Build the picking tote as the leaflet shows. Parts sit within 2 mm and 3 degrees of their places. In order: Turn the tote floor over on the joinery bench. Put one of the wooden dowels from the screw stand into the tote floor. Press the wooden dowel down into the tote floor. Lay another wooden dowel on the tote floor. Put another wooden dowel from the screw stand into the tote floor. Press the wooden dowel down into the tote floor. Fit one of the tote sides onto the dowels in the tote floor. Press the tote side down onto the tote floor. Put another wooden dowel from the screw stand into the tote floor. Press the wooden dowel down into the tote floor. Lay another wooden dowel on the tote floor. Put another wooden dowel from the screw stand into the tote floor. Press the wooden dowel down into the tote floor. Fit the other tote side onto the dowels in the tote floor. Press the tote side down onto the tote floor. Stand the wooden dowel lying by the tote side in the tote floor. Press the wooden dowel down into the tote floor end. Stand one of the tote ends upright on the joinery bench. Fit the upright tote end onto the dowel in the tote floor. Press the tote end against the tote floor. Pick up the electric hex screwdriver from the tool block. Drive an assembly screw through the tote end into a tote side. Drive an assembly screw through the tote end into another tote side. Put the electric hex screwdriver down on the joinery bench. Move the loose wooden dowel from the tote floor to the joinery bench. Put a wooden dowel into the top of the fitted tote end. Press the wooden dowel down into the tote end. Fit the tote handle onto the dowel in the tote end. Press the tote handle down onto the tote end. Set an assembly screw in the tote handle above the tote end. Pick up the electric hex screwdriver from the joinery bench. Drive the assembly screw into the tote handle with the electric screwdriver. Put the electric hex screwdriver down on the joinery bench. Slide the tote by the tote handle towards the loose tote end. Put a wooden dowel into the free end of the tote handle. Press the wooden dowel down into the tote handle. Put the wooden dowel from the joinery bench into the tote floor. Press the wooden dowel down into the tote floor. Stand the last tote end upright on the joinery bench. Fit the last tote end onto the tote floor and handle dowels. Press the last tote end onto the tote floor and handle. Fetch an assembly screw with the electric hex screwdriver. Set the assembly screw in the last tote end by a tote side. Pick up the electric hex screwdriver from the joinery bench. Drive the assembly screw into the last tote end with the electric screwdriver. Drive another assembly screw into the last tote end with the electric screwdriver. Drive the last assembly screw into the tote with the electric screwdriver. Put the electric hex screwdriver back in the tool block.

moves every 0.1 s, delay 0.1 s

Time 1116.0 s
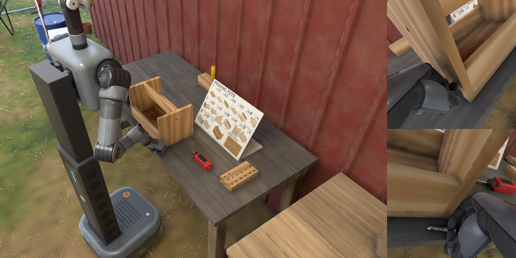C541 R446819566490597521599509509000t518536608i525555609m506544575r487540567e410728476 L394807656505597477402500480000t537437603i525457564m506459565r487462559e305700648

Rt500504500i500498500
Rt500501499i500499499m500500499
Rt501502498i500497497m500500497r500500497
hold
Rt501504498i500495498m500500497r500500497
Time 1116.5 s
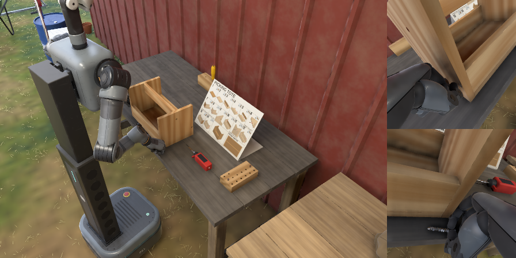C541 R446819566490597521599509509000t517536607i524553609m506544573r487540565e410728476 L394807656505597477402500480000t537437603i525457564m506459565r487462559e305700648

Rm500500497r500500497
Rm500500497r500500497
Rm500500497r500500497
hold
Rm500500497r500501498
hold
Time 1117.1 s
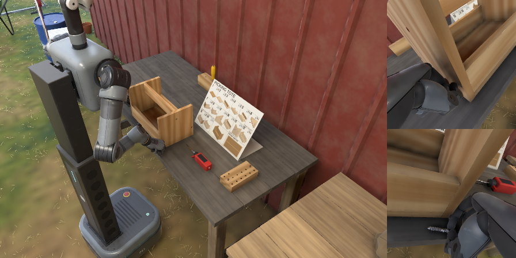C541 R446819566490597521599509509000t517536607i524552609m506544569r487540560e410728476 L394807656505597477402500480000t537437603i525457564m506459565r487462559e305700648

hold
Rm500501498r500501499
R500499501
R500496501e504500498
R500493501
